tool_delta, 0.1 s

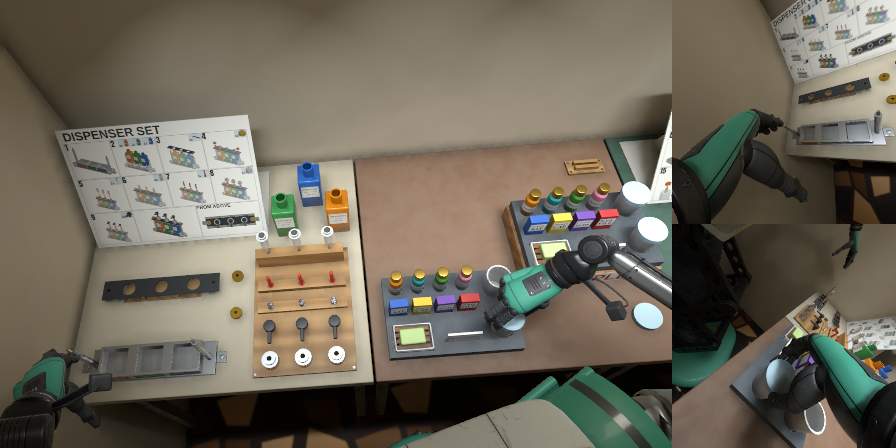R 293 961 331, -8 100 -3, -95 -9 -31, 51, tips 15 13 124, 24 79 125, 7 81 125, -10 43 56, -22 41 51. L -465 815 170, 0 100 1, 55 1 -83, 96, tips 15 12 123, 21 -106 124, 4 -106 125, -13 -107 122, -28 -104 102. Base. Camera 1056, -5 87 50, 100 6 0

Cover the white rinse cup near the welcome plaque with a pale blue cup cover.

R499500503509500500485t501512499i500494500m500494499r500500500l501499501 L500500500
